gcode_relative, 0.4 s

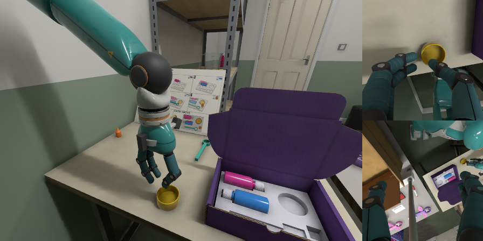R 230 -191 470, 2 19 -98, -1 98 19, 126, tips 0 -75 146, 12 74 147, -12 74 147. L 318 289 60, 0 -1 -100, 15 -99 0, 20, tips 0 19 145, 12 -18 147, -12 -18 146. Base. Head 46 24. Camera 172 66 323, 64 66 -40, 72 -70 0

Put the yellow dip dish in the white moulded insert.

T2 G91 G1 X0.2 Y-0.3 Z-29.7 A0.0 B0.0 C0.0 S19.9
